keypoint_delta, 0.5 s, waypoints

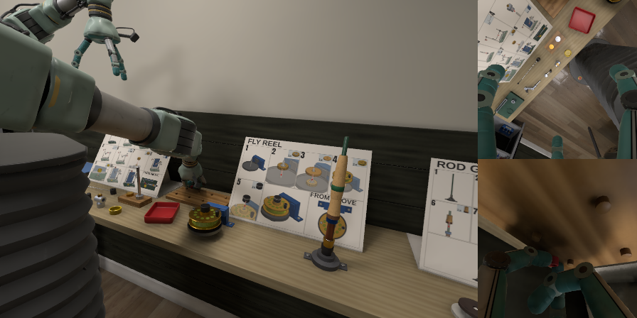R -189 355 868, -8 87 49, -100 -9 0, 19, tips 0 -17 134, -18 -10 95, -13 8 149. L -426 -79 718, 0 100 0, 76 0 -65, 142, tips 0 82 147, 71 -41 147, -71 -41 147. Base. Camera 378, 1 24 97, 100 -5 0

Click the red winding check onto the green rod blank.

R515422487483499499516502499t500505498i500500501m504496498 L500500500500500500500500500 B500500500
